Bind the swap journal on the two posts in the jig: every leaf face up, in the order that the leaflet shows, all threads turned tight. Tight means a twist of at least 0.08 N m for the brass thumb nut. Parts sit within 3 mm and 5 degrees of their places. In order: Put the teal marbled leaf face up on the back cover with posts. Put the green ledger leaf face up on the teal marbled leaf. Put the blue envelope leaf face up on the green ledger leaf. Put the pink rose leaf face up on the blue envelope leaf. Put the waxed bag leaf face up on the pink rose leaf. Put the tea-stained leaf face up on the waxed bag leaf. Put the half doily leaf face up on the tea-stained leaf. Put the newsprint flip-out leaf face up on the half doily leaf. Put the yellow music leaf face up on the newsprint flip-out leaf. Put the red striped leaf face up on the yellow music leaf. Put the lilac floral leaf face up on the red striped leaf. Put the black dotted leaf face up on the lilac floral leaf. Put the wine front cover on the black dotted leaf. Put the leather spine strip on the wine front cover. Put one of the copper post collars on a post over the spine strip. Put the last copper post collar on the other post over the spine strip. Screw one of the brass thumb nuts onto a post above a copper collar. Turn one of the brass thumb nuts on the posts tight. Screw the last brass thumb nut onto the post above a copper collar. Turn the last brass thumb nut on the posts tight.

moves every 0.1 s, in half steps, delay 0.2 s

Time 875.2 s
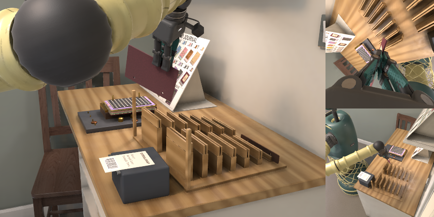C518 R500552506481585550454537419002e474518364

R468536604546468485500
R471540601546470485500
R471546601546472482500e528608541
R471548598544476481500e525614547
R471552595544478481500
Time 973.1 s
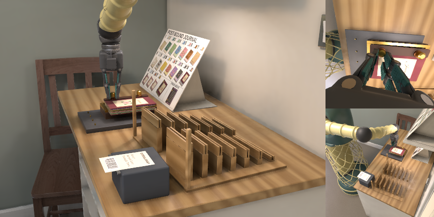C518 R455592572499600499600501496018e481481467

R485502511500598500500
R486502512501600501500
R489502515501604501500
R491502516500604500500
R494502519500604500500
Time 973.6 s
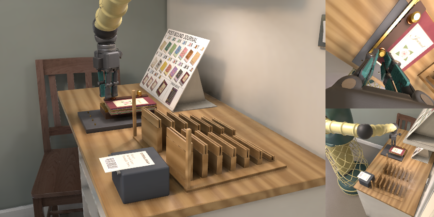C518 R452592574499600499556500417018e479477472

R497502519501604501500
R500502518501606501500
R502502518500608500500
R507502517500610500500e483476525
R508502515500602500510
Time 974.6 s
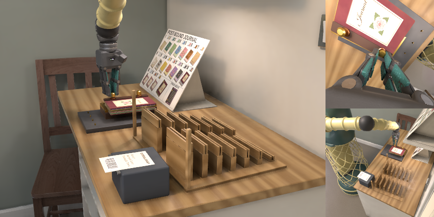C518 R453592580499600499415498447019e473469481

hold
hold
hold
R497498494501456501500
R495498488501410501500
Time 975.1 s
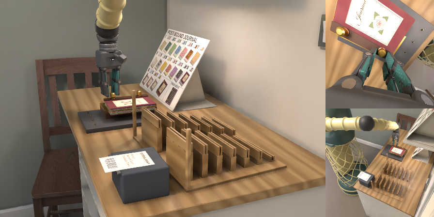C518 R453592580499600499415498447028e473469481

R496498483501392499500
R498498485501392499500
R502500489500394500500
R505500488500396500500
R508500491500398500500
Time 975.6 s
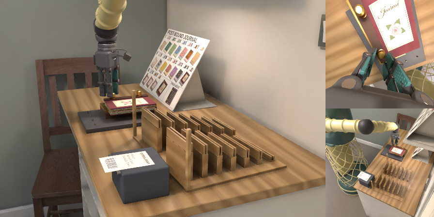C518 R452592577499600500482499402028e477474475

R508500494500398500500
R508500497500398500500
R507500498500396500500
R507500501500396500500
R506500503500398500500
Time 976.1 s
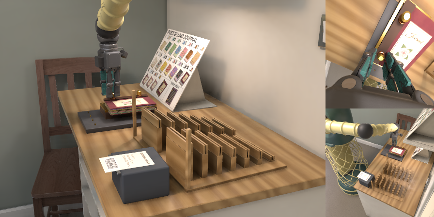C518 R454592575498600499570500429028e480480471

R503500506501398501500
R502500504501398501500
R502500504500396500500
R500500503500396500500
R499500501500398500500
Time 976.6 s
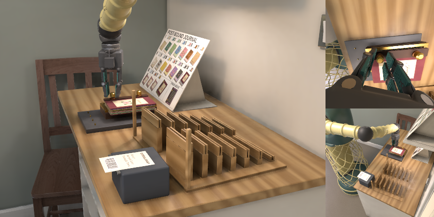C518 R455592576498600499599502517028e481484470

R500500500501398499500
R500500500501398499500
R500500500500396500500
R500500500500396500500
R500500500500396500500
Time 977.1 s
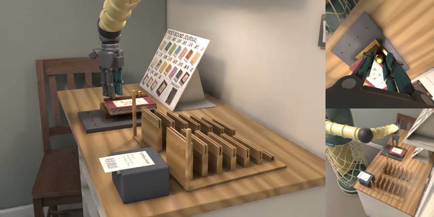C518 R455592576499600499543501590028e481487469

R501500499500396500500
R501500499500396500500
R500500500500398500500
R497500500500398500500
R499500501500398500500
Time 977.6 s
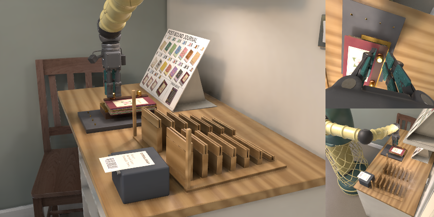C518 R456592576499600499450500586028e482489468

R500500500500398500472
R500500500500422500500
R500498500500462500500
R500498500500486500500
hold
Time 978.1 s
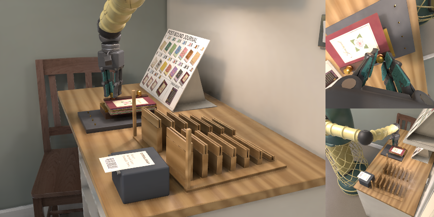C518 R456592576499600499403499522015e482490468

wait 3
R499498501
hold
hold
R499498501500544500500
R499498501500586500500
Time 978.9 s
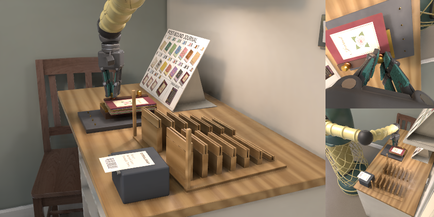C518 R456592576499600499402499520015e482490468

R499498501500602500500e500500500
R499498501500604500500
R499498501500604500500
R499498501500604500500
R499498501500602500500
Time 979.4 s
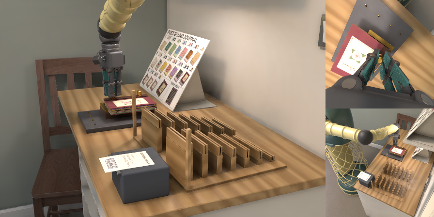C518 R456592576499600499453501588015e482489468

R499498501500602500500
R499498501500602500500
R499498501500604500500
R499498501500604500500
R499498501500602500500
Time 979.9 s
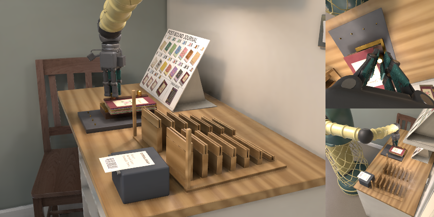C518 R456592576499600498546502589015e481487469

R499498501500604500500
R499498501500604500500
R499498501500604500500
R497498500500604500500
R497498500500602500500
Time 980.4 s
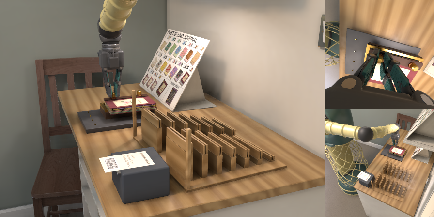C518 R456592576499600498599502514015e480484471

R499498501500604500500
R499498501500604500500
R499498501500604500500
R497498503500602500500
R497498503500604500500
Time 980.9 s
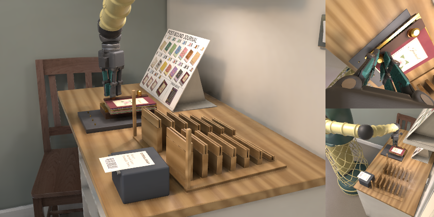C518 R456592576499600499568500427015e479479472

R497498503501604501500
R499498501501602501500
R499498501500602500500
R497498503500602500500
R497498503500604500500
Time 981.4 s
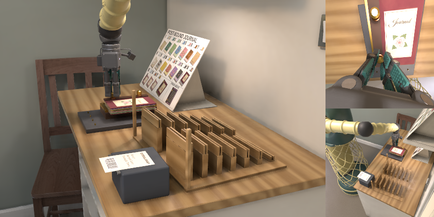C518 R456592576498600499479499402015e478474474

R497498503500604500500
R497498503500584500513
R497498503501546501500
R499498501501516501500
hold
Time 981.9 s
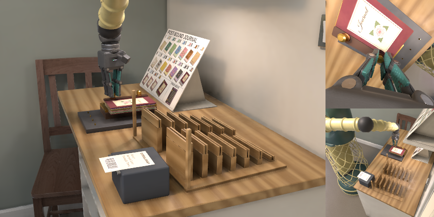C518 R455592577499600499417499445028e475469477

hold
R500500500500500500500
hold
hold
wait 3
R499502499
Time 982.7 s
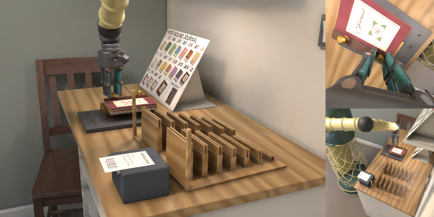C518 R456592577499600500416499447028e475469477

hold
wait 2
R500500500500458500500
R500500500500414500500
R500500500500400500500
R500500500500400500500
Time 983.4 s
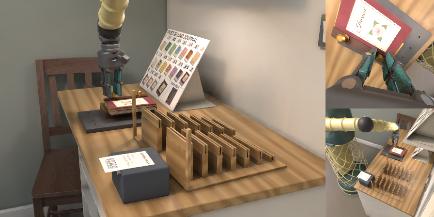C518 R455592577499600500429499430028e476471476

R500500500501396499500
R500500500500396500500
R500498500500396500500
R500500500501398501500
R500500500501398501500
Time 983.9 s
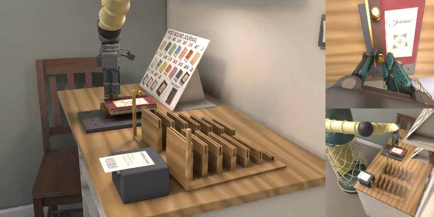C518 R455592577499600499516499401028e478477473

R501500499500398500500
R501500499500398500500
R497500500500398500500
R499500501501398499500
R500500500501398499500
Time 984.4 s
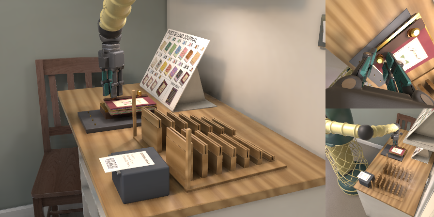C518 R456592576498600499590501457028e480482471

R500500500500396500500
R500500500500396500500
R500500500500398500500
R500500500500398500500
R500500500500398500500
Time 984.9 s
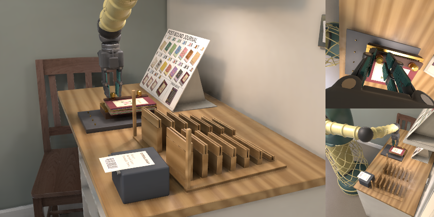C518 R456592577499600499587501549028e481485470

R500500500500398500500
R500498500500396500500
R500498500500398500500
R500500500500398500500
R500502500500398500500
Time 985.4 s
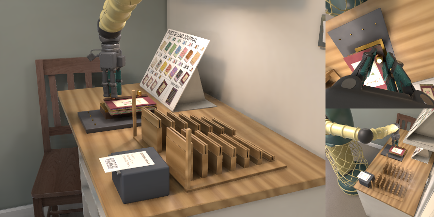C518 R456592577499600499509501600028e481488469

R500500500500396500500
R499500499500398500500
R499500499500398500500
R500500500500396500500
R500498500500414500472e503512494
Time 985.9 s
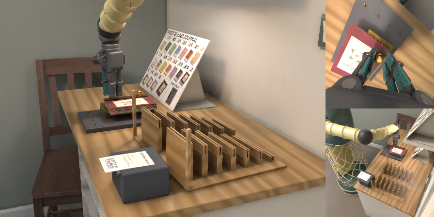C518 R455592576499600499424500565028e482489468

R500500500500454500500
R500500500500484500500
R499500501500496500500
hold
hold
